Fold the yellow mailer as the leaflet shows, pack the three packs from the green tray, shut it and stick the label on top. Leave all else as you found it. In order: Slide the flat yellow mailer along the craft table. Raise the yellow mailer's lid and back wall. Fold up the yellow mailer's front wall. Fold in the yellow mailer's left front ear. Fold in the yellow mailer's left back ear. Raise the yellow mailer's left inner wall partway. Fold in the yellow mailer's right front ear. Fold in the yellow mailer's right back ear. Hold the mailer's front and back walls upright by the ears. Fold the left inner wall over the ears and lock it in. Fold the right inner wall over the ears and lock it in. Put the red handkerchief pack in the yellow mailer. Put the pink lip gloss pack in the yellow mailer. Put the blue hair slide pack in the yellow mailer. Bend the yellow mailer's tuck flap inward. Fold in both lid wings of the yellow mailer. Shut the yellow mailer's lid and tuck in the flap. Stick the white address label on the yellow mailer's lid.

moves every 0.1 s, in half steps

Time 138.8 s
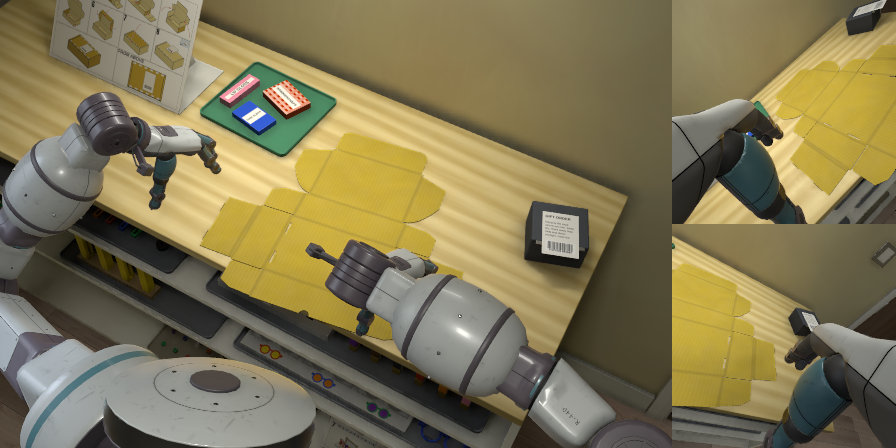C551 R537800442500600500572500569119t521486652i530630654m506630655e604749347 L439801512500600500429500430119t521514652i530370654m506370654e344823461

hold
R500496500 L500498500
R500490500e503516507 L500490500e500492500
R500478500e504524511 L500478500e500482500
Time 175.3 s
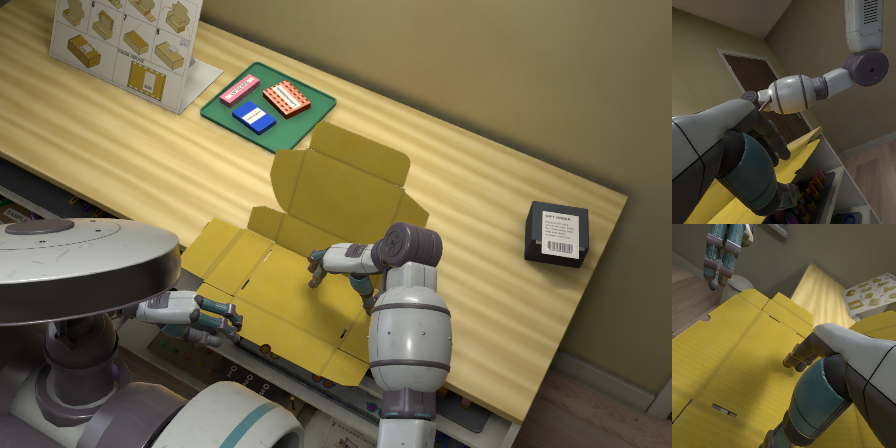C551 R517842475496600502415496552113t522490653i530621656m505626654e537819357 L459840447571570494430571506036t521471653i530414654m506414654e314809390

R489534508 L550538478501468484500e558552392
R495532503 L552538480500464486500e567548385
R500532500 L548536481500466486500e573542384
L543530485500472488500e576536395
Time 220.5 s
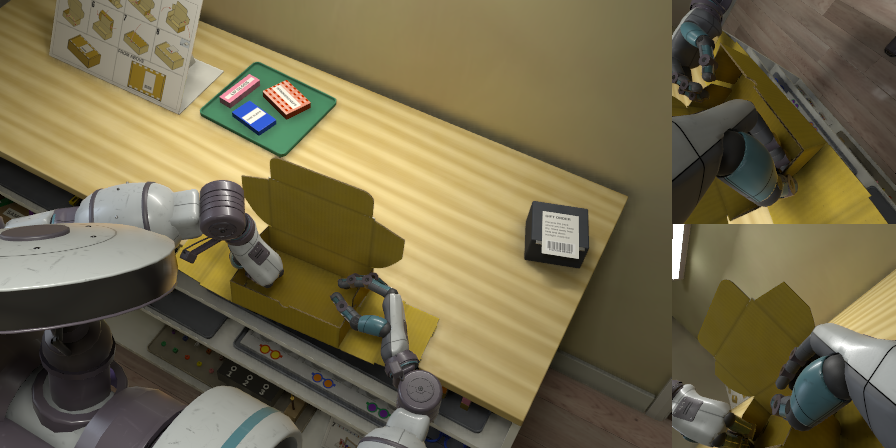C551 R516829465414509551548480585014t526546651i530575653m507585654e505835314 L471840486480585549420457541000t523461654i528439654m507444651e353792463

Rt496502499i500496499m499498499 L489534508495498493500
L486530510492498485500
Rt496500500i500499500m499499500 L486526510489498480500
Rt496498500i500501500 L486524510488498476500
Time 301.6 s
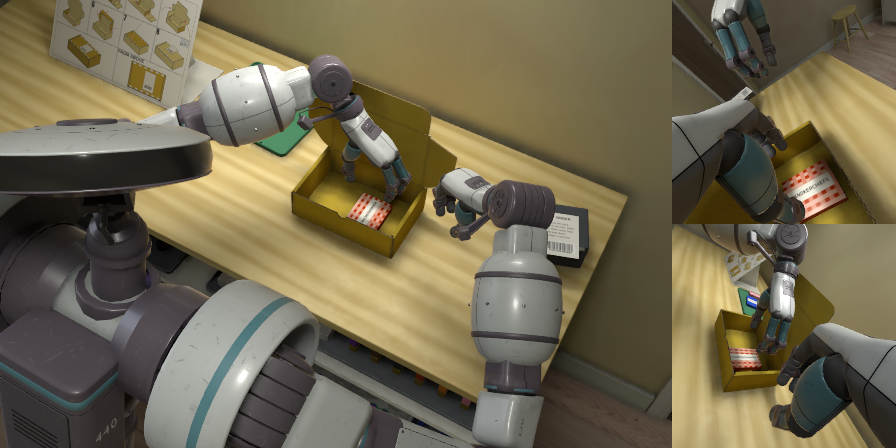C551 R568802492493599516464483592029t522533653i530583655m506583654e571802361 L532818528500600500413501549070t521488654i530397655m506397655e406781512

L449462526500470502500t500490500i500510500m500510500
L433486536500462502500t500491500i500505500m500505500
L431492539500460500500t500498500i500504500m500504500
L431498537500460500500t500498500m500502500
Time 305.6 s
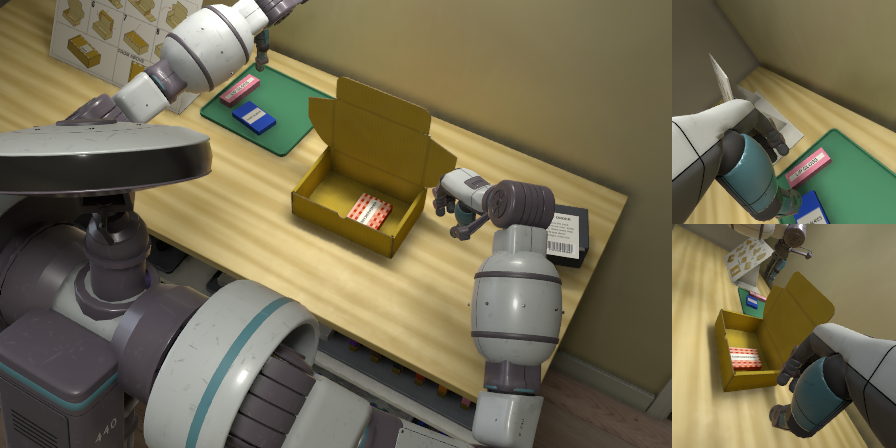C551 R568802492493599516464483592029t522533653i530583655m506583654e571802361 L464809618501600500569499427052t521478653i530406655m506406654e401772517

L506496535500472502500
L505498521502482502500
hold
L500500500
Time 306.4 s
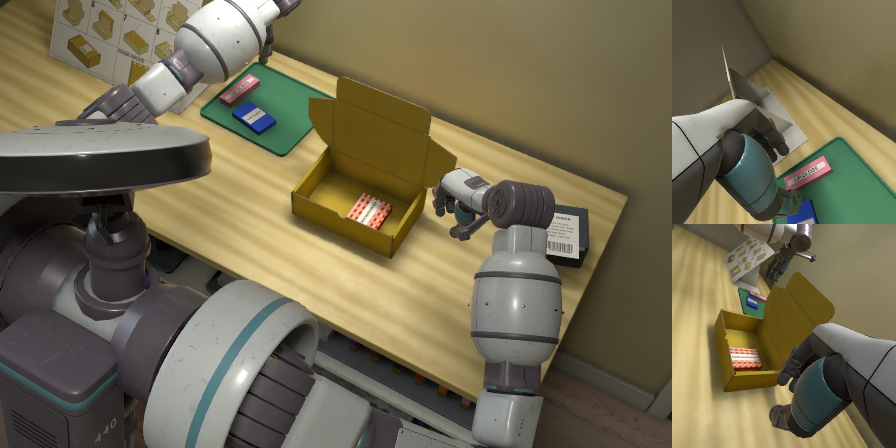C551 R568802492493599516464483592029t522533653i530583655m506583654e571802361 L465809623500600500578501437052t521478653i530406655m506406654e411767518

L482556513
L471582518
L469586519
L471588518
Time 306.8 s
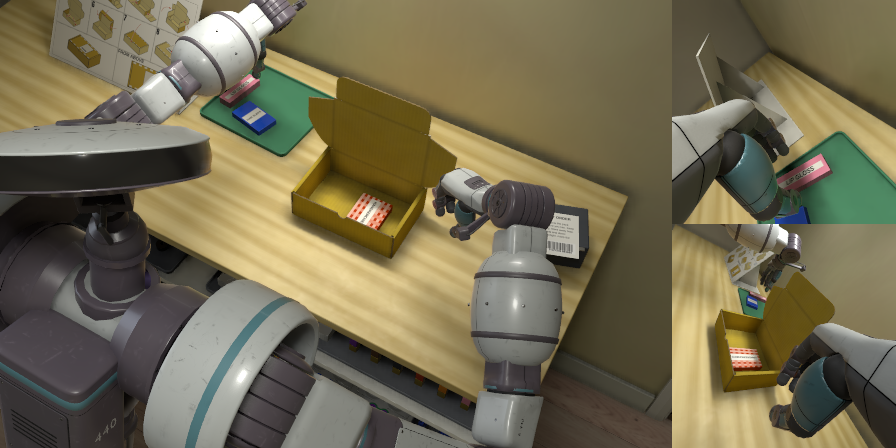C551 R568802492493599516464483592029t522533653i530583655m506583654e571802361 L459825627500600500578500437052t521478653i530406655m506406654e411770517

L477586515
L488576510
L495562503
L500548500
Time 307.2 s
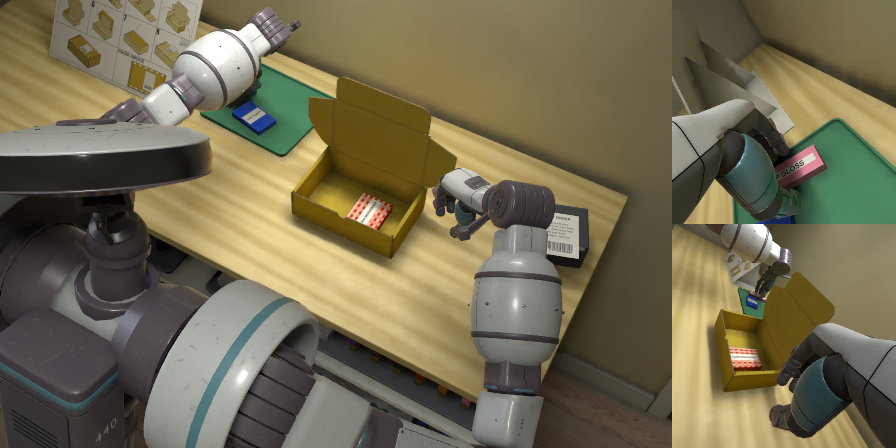C551 R568802492493599516464483592029t522533653i530583655m506583654e571802361 L456840628499600500578500437052t521478653i530406655m506406654e414773515

L500534500
L500518500
Lm500499501
Lm500498501
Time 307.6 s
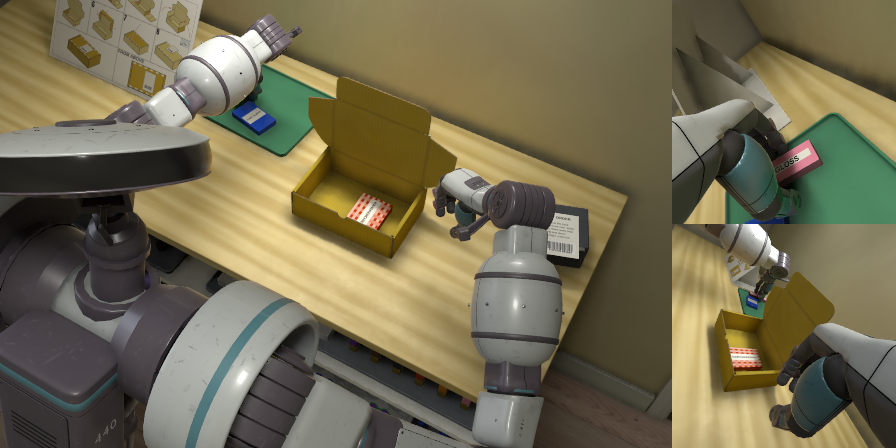C551 R568802492493599516464483592029t522533653i530583655m506583654e571802361 L457842628499600500578501437051t521478653i530406655m506407654e415774514

hold
Lt500498500i500502500m500500501
Lt500495500i500505500m500504501
hold
Lt500496500i500505500m500504500
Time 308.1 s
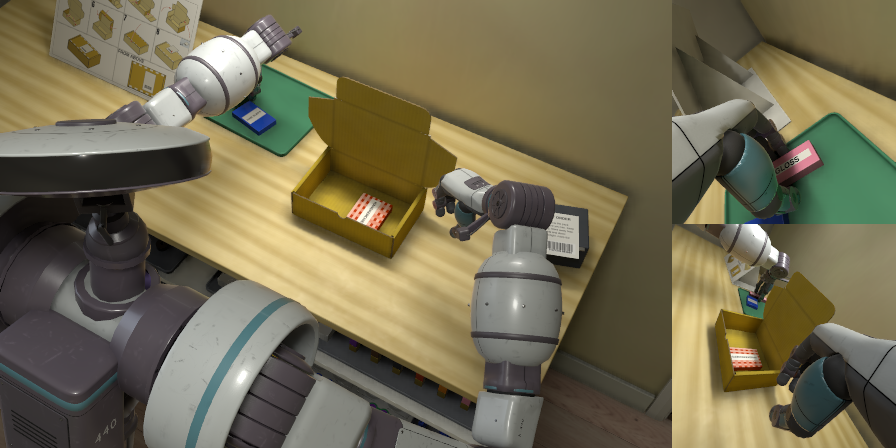C551 R568802492493599516464483592029t522533653i530583655m506583654e571802361 L457843628499600500578501437042t522474653i530411654m506412654e415774514

Lt500497500i500505500m500498500
Lt500497500i500505500
Lt500496500i500505500
Lt500496500i500505500
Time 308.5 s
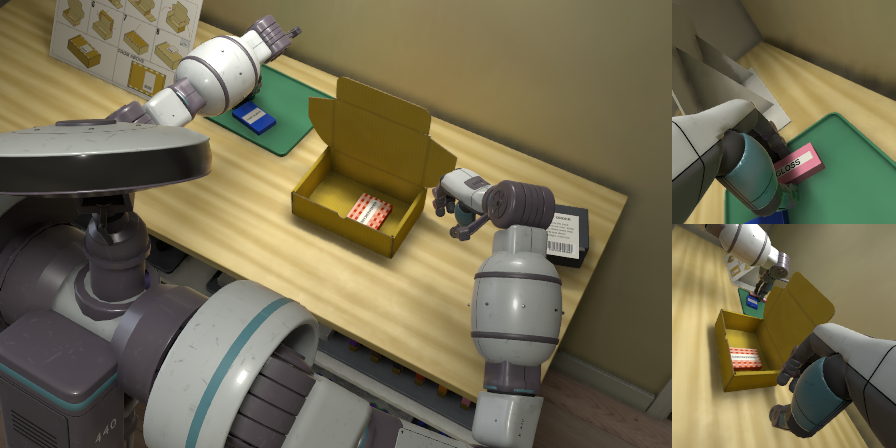C551 R568802492493599516464483592029t522533653i530583655m506583654e571802361 L457843628499600500578501437037t522471653i530415655m506411654e415774514

Lt500496500i500506500
Lt499500500i500502499m500499500
Lt500497499i500504499m500501500
Lt501492498i500505498m500502500
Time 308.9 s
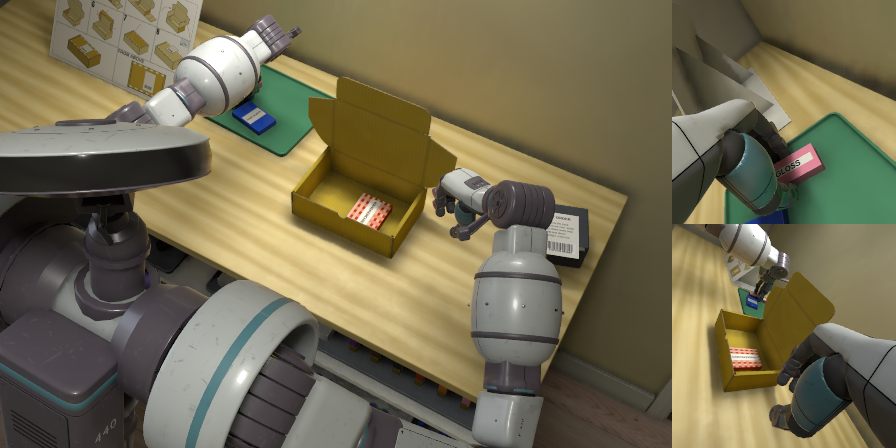C551 R568802492493599516464483592029t522533653i530583655m506583654e571802361 L456843628499600500578501437035t521470653i530417655m506411654e415774514

L500502500t501490498i500506499m500503500
Lm500502500
Li500508499
Lt501491499i500508498m500501500
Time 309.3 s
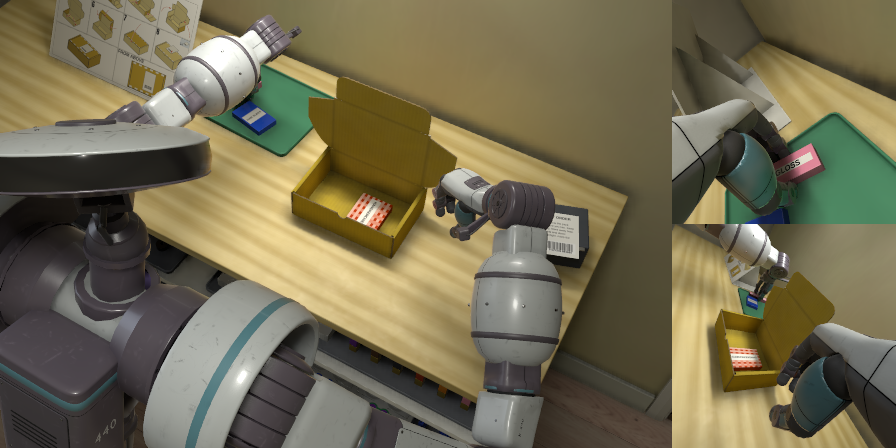C551 R568802492493599516464483592029t522533653i530583655m506583654e571802361 L456843628499600500578501437032t521468653i530417655m506414654e415774514

Li500509498m500502500
L500498500t502490498
L500470500e483494507
L500438498500504498500e468492511
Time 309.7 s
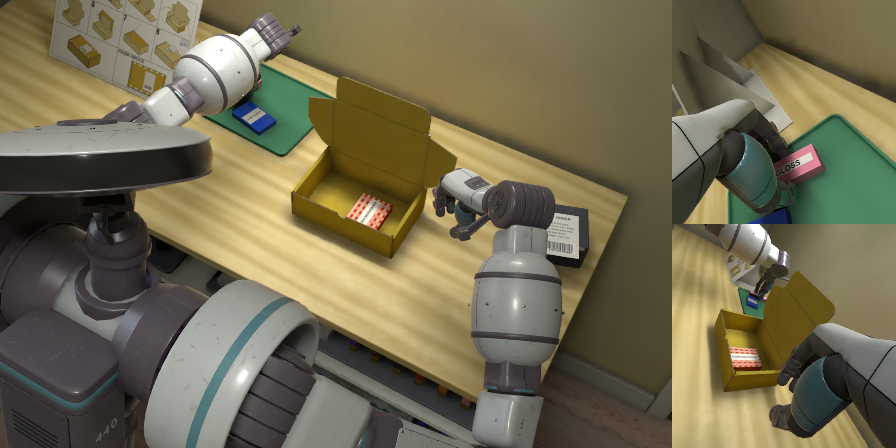C551 R568803492493599516464483592029t522533653i530583655m506583654e571802361 L456839628499600501578501437031t521467653i530417655m506414654e414774515

L502414486500512498500e444500507
L501414468498520500500e427514500
L502430450498530500500e412526494
L504440440498536500500
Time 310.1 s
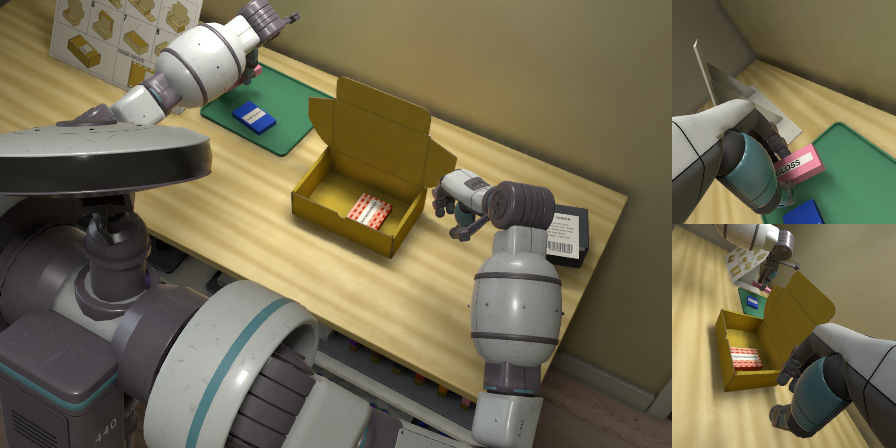C551 R568803492493599516464483592029t522533653i530583655m506583654e571802361 L457824621500600501566501425031t521467653i530417655m506414654e399776515

L506450438500540500500
L506462438498540500500
L505476442498540500500
L504480448498540500500
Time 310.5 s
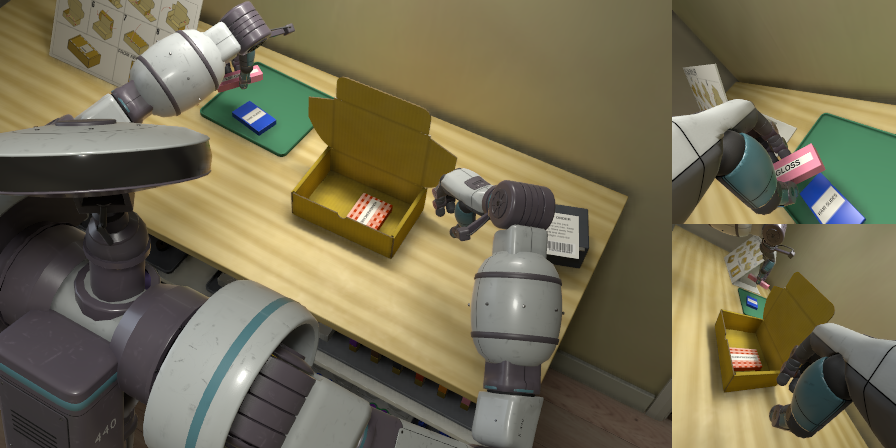C551 R568802492493599516464483592029t522533653i530583655m506583654e571802361 L458816609499600501543501410031t521467653i530417655m506414654e383781512

L504492452498540500500
L505496454498540498500e437502486
L505500454498540498500e437500486
L503500454498540500500
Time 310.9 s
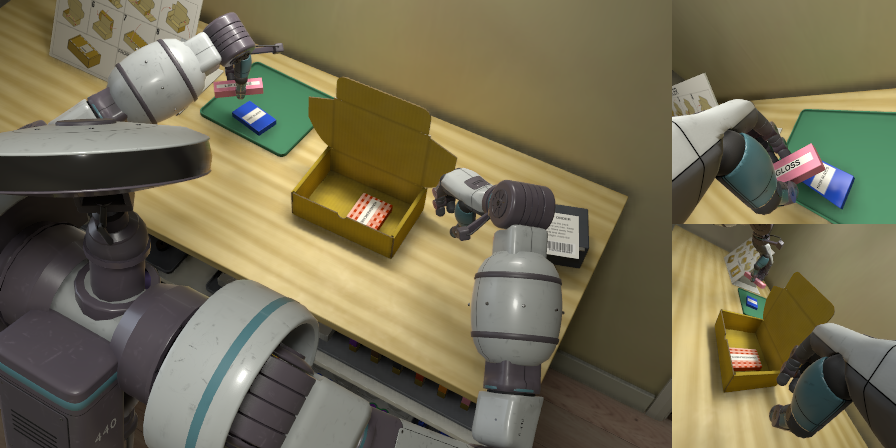C551 R568802492493599516464483592029t522533653i530583655m506583654e571802361 L459815600500600501520501402031t521467653i530417655m506414654e370782509

L503502454498540500500t503491498i499509498
L505498456498540498500
L505498456498540498500
L503500456498540498500
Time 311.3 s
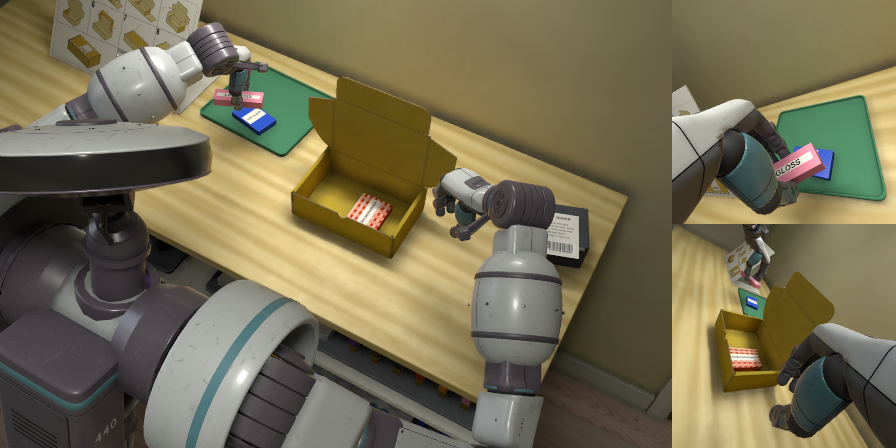C551 R568802492493599516464483592029t522533653i530583655m506583654e571802361 L460815591500600501492501400031t522467653i530417655m506415654e359782506

L503500456498540500500
L503500456498540500500e451484488
L505500454500540498500e455482491
L505502456500540498500
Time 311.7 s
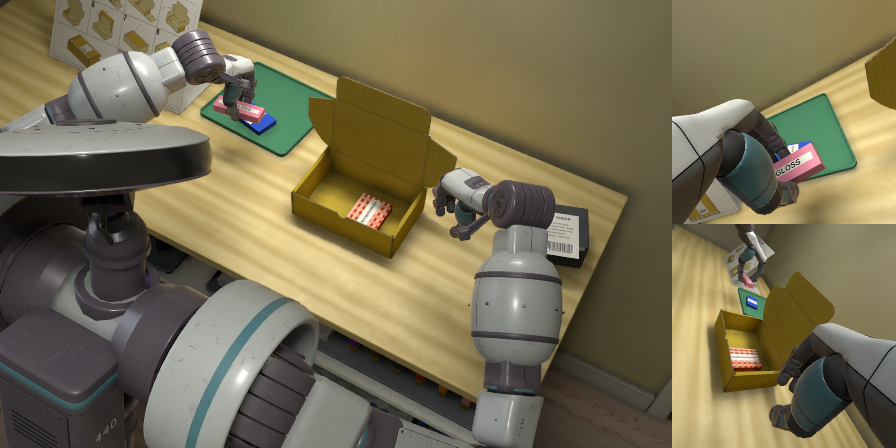C551 R568802492493599516464483592029t522533653i530583655m506583654e571802361 L460815581499600501465501407031t522467653i530417655m506415654e349779503

L505502456498540500500
L507498457498540500500
L513500458498540498500
L521504461498540498500
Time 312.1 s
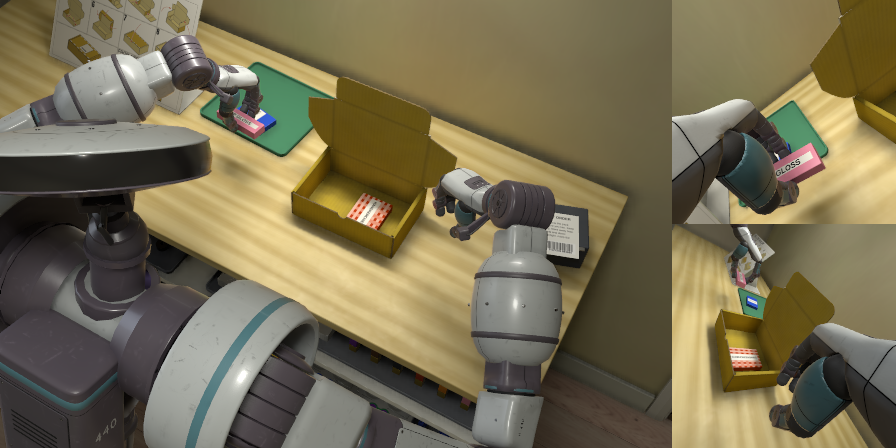C551 R568802492493599516464483592029t522533653i530583655m506583654e571802361 L462815572499600501440500420031t522468653i530417655m506415654e343776501

L530502464498540500500
L540500466498540500500
L548502467498540498500
L551502470498538498500
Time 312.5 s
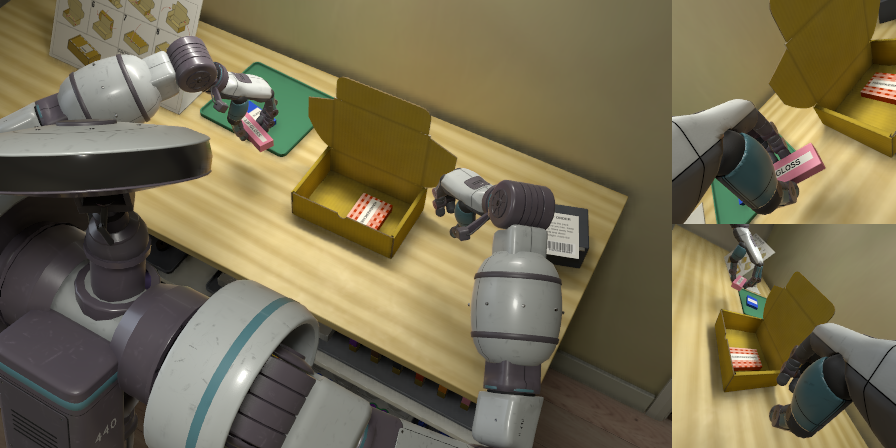C551 R568802492493599516464483592029t522533653i530583655m506583654e571802361 L470816564500600500418500443031t522468653i530417655m506415654e344776503

L555502470498538500500
L557502471500540500500
L557502471500540500500
L555500470500540500500e542500519
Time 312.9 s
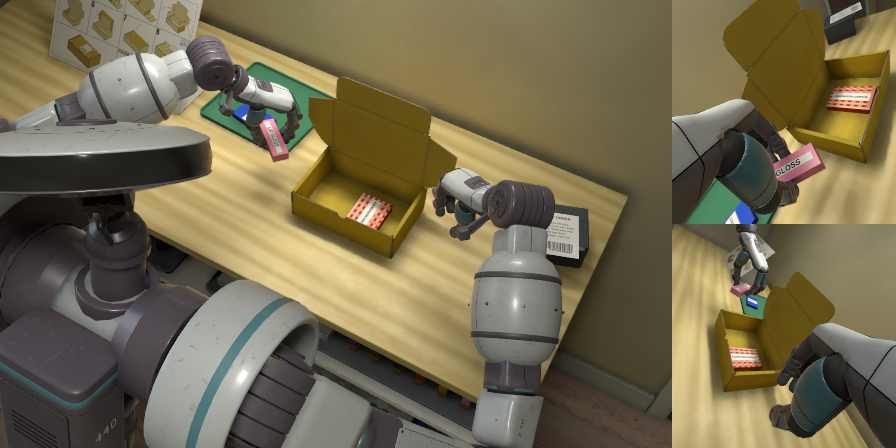C551 R568802492493599516464483592029t522533653i530583655m506583654e571802361 L482817557499600501405500468031t522468653i530417655m506415654e352777506

L555502470498538500500e545500520
L555500470498538498500
L555502470498540498500
L555502470500540500500
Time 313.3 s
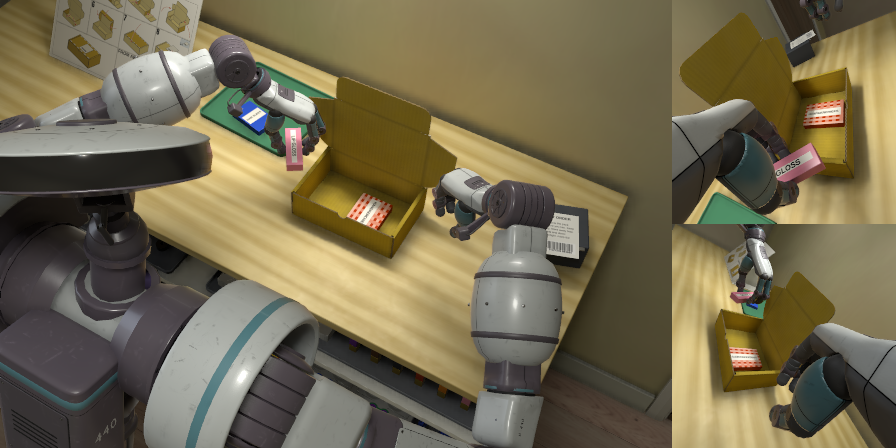C551 R568802492493599516464483592029t522533653i530583655m506583654e571802361 L491817552500600500400500492031t522468653i530417655m506415654e362778509

L557502471500538500500
L557502471500538500500
L556502469498540500500
L556500469498540500500
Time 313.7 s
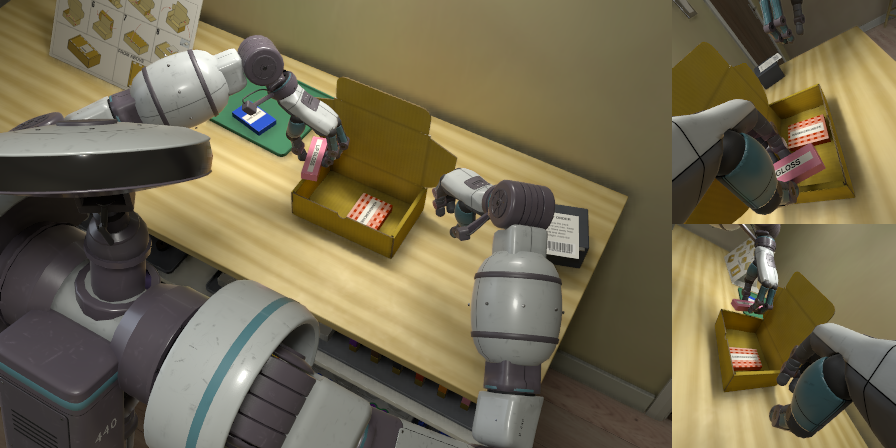C551 R568802492493599516464483592029t522533653i530583655m506583654e571802361 L503817546500600500402500520031t522468653i530417655m506415654e375779512

L555502470500538500500
L555504472500538500500
L547528475500532500500
L535552481500524500500
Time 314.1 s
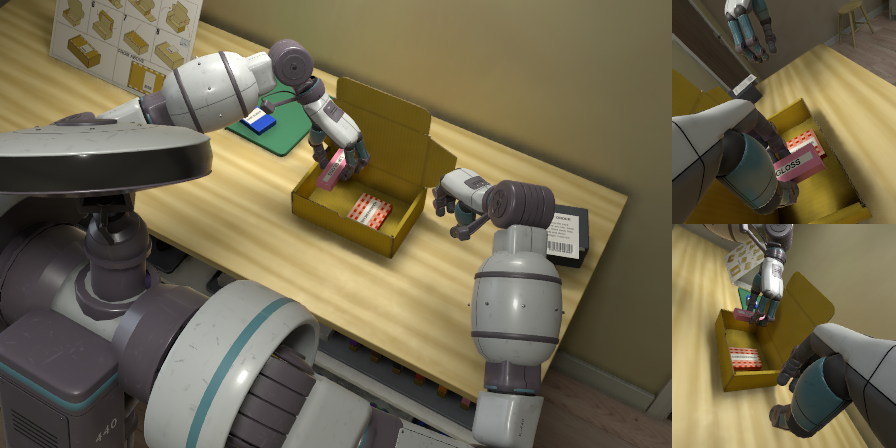C551 R568802492493599516464483592029t522533653i530583655m506583654e571802361 L514819540500600500411500545031t522468653i530417655m506415654e389779513

L518576489500512500500
L507582497e512524486
L500578502500500500500e504520486
L500564500
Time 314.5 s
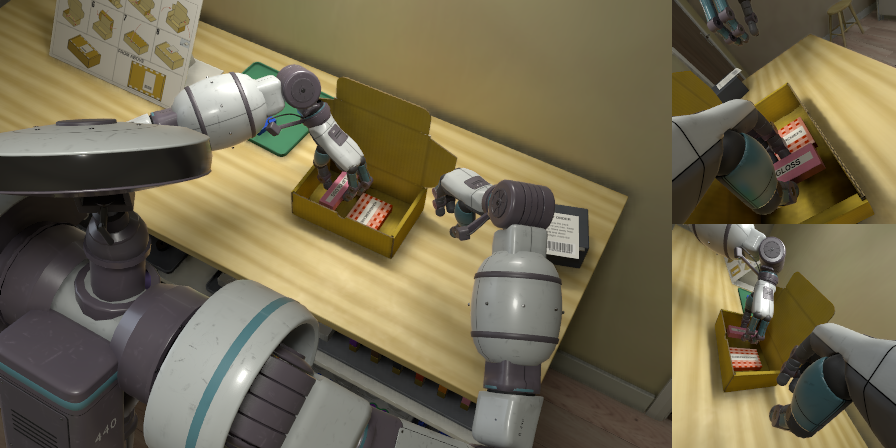C551 R568802492493599516464483592029t522533653i530583655m506583654e571802361 L516836538500600500413500550031t522468653i530417655m506415654e393784511

L500550498
L500536500
L500518502t501491498m500501499
hold
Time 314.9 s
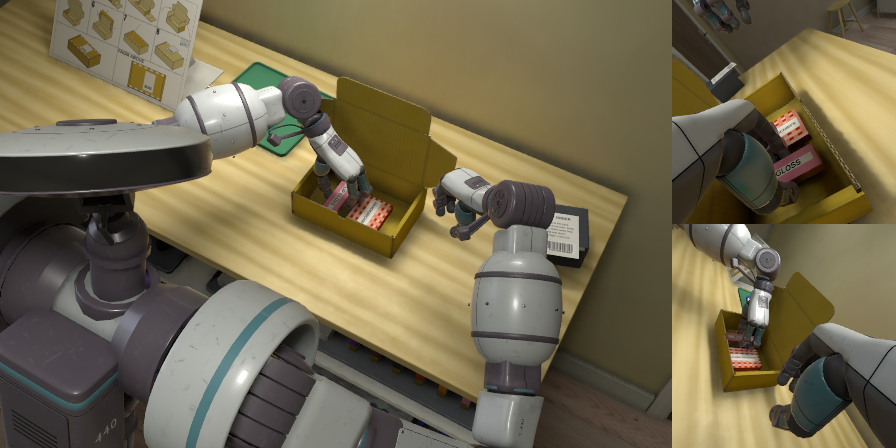C551 R568802492493599516464483592029t522533653i530583655m506583654e571802361 L516842538500600500413500550031t522468653i530417655m506416653e394786509

hold
hold
hold
Lt501493498i500507498
Lt500497499i500502499
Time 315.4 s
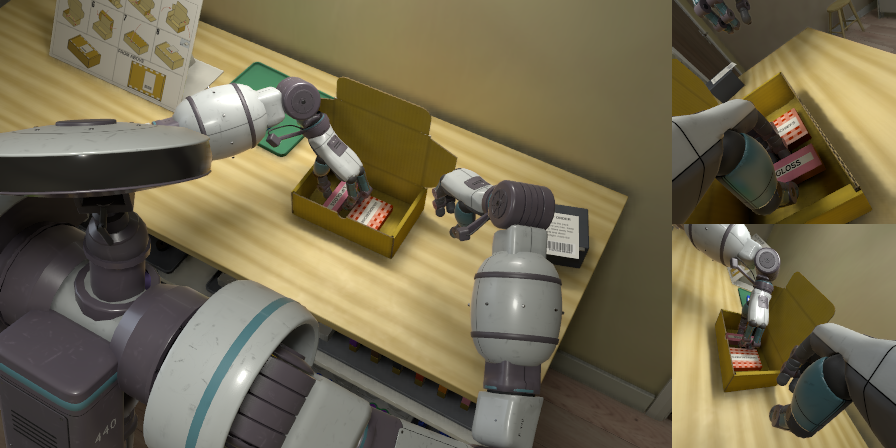C551 R568802492493599516464483592029t522533653i530583655m506583654e571802361 L516843538500600500413500550031t522468653i530418655m506416653e394787509

Lt500500501i500499500
Lt500500501m500499500
Lt501500500i500499500m500498500
Lt500500499i500499500m500497500
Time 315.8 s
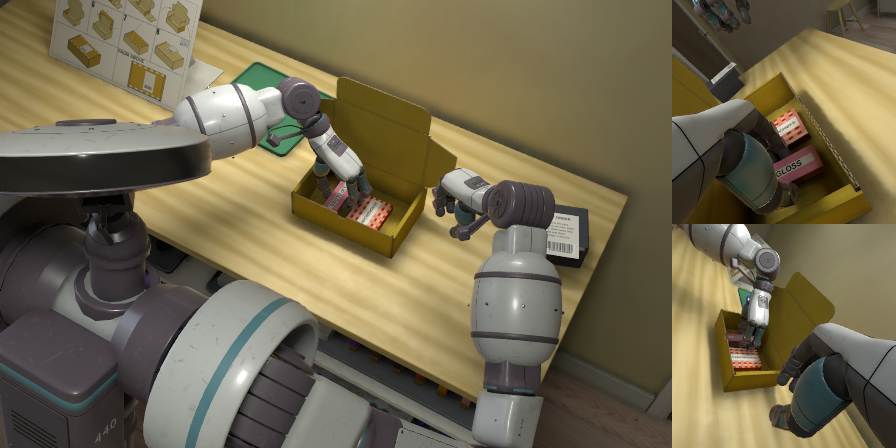C551 R568802492493599516464483592029t522533653i530583655m506583654e571802361 L516843538500600500413500550034t522470654i530416655m506415652e394787509

Lt500502499i500497500m500495501
Lt500505500i500494500m500491502
Lt499504500i500494500m500490502
Lm500490502
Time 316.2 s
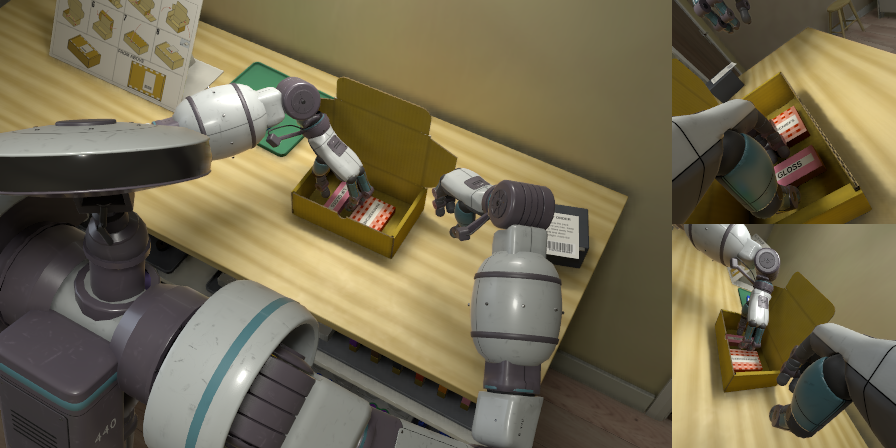C551 R568802492493599516464483592029t522533653i530583655m506583654e571802361 L516843538500600500413500550045t522474653i530410655m506408654e394787509

Li500499500m500492501
hold
Lm500497501
Lm500499501
L500496500m500500501
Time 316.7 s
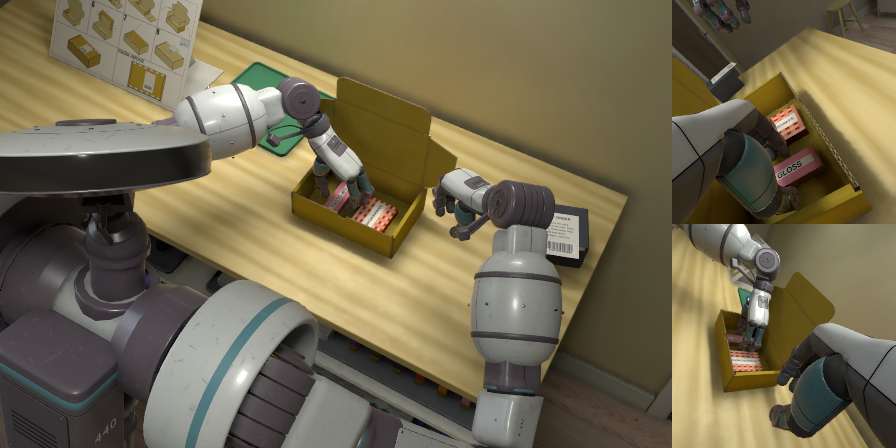C551 R568802492493599516464483592029t522533653i530583655m506583654e571802361 L516843538500600500413500550048t521475653i530409655m506403655e394787509

L500470498m500501500
L500438500m500502500
L500418500m500504499
L500426500m500504499
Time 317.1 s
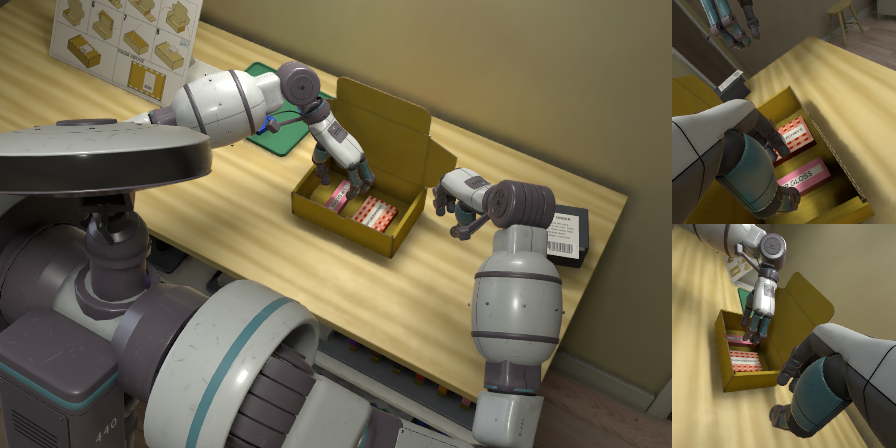C551 R568802492493599516464483592029t522533653i530583655m506583654e571802361 L516832538500600500413500550047t521475653i530409655m506405655e393783511

L500454498m500504499
Lm500503500
hold
hold
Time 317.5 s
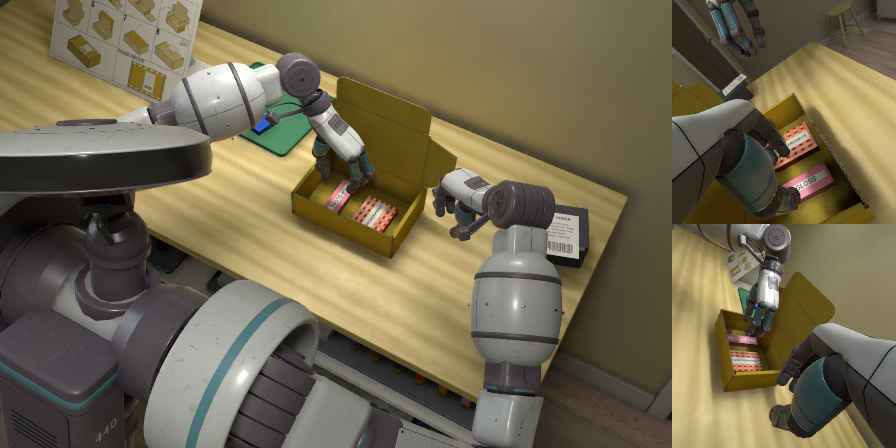C551 R568803492493599516464483592029t522533653i530583655m506583654e571802361 L516827538500600500413500550045t521475653i530409655m506409654e393782512

L500466502t500502500i500498500m500498500
L493436505500498500500t500506500i500495500m500494500
L472432522504486501500t500509500i500492500m500491500e465468517
L448460534504474501500t500511500i500490500m500490500
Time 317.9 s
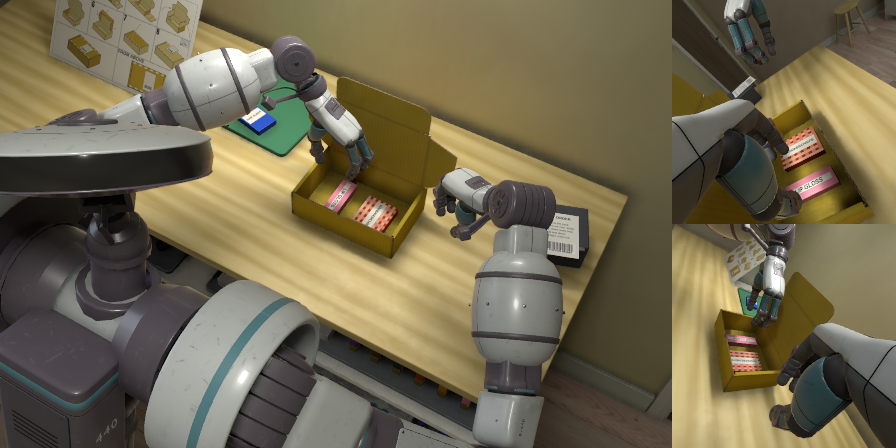C551 R569802492493599516464483592029t522533653i530583655m506583654e571802361 L513816541499600502410498544059t521482653i530402655m506401654e390778514

L432480548506464501500
L429492553506462501500
L427498553506462501500
L429500551506462501500
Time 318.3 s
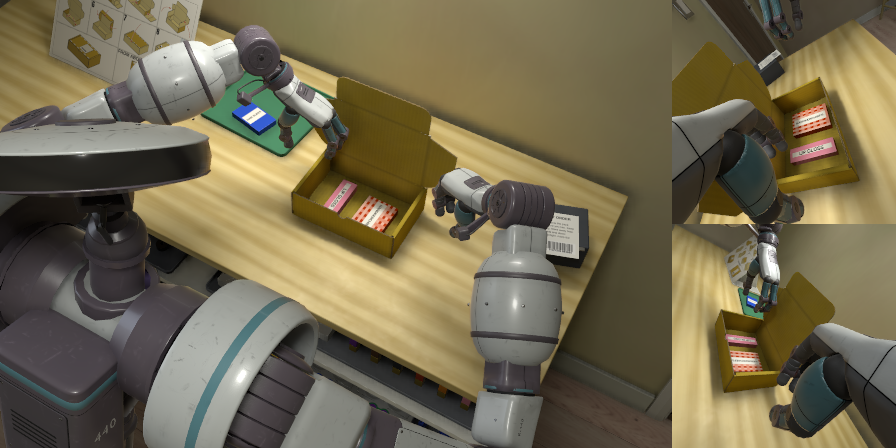C551 R568802492493599516464483592029t522533653i530583655m506583654e571802361 L498814552498600505402497519070t521488653i530397655m506397654e374776513

L429498551506462501500
L429498551508462501500
L427500553508462501500
L429498553508462501500
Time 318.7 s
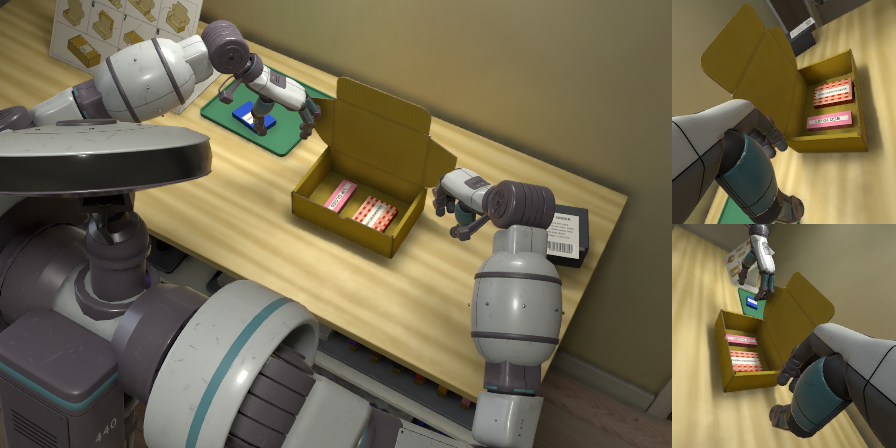C551 R568802492493599516464483592029t522533653i530583655m506583654e571802361 L483814563496599509400496492070t521488653i530397655m506397654e361774511

L429500553506462501500e443482487
L434498554506462501500
L440496559508462501500
L449496565508462501500
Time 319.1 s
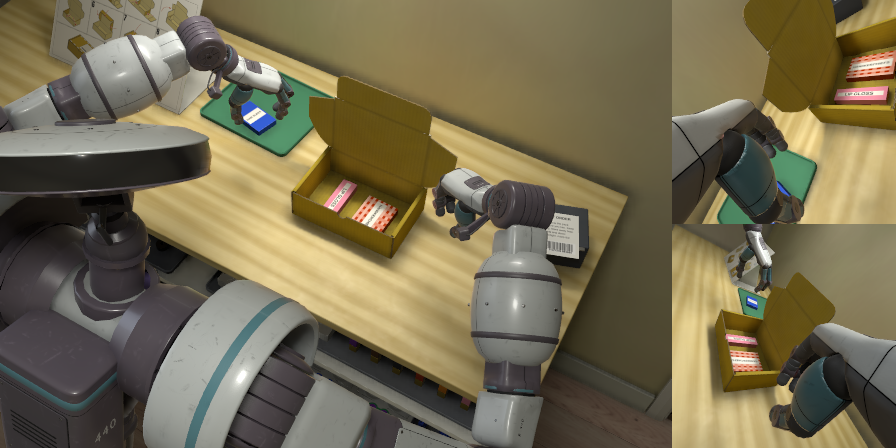C551 R568802492493599516464483592029t522533653i530583655m506583654e571802361 L470813575492599512406497465070t521488653i530397655m506397654e351771509

L461490577508462501500
L472488585506462503500
L483488590508462503500
L491486594508462501500
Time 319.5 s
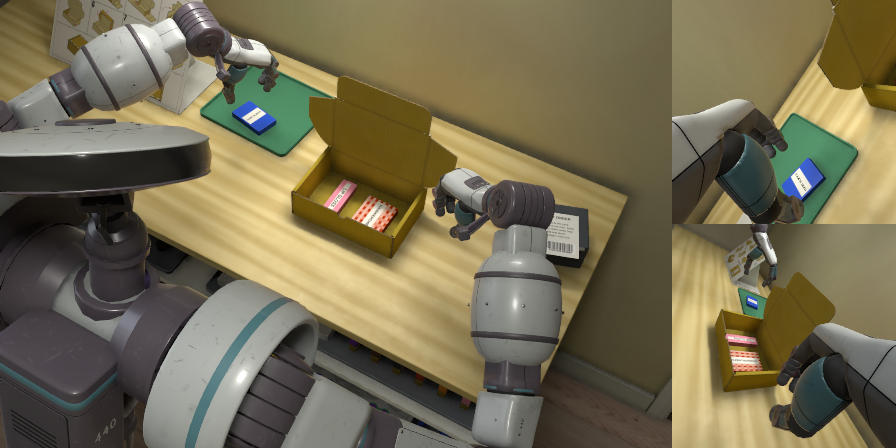C551 R568802492493599516464483592029t522533653i530583655m506583654e571802361 L465811590488598513417498444070t521488653i530397655m506397654e353770510

L498486587508466501500
L498486573506472501500
L502492541504484501500
L501498516
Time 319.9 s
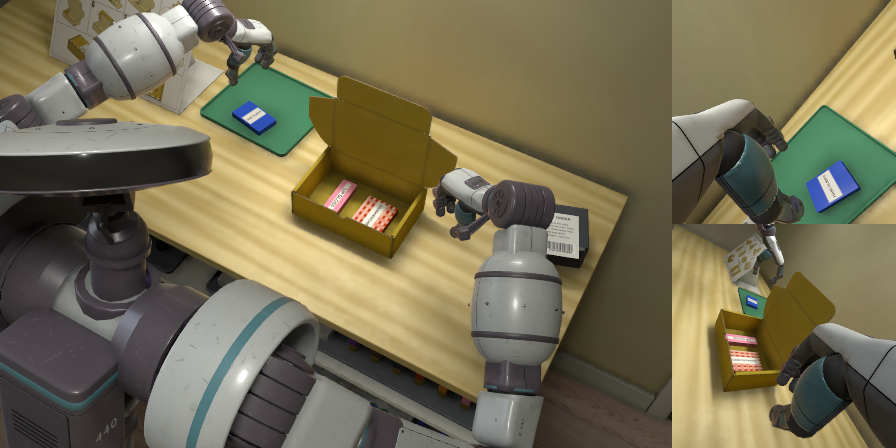C551 R568803492493599516464483592029t522533653i530583655m506583654e571802361 L465809605486598514430500428070t521488653i530397655m506397654e362770513

L502500500
hold
hold
hold
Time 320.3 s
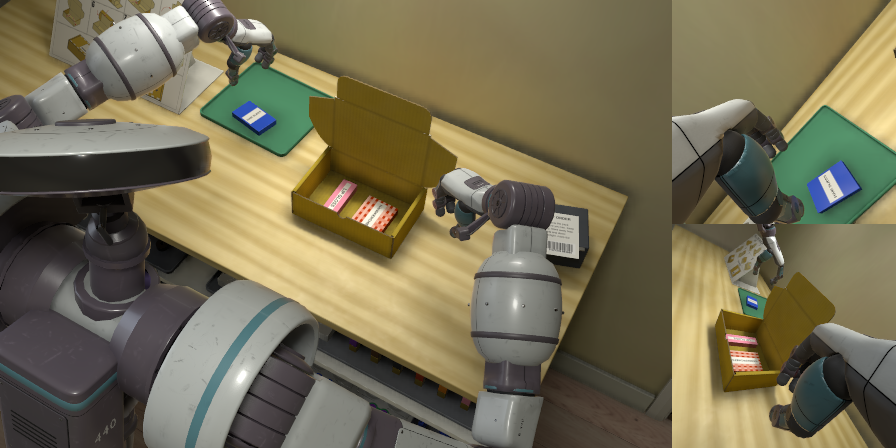C551 R568802492493599516464483592029t522533653i530583655m506583654e571802361 L465809605486598514430500429070t521488653i530397655m506397654e362770513

L502528500t500502500i500497500m500498500
L502558500
L502586498m500498500
L502590500e504526488
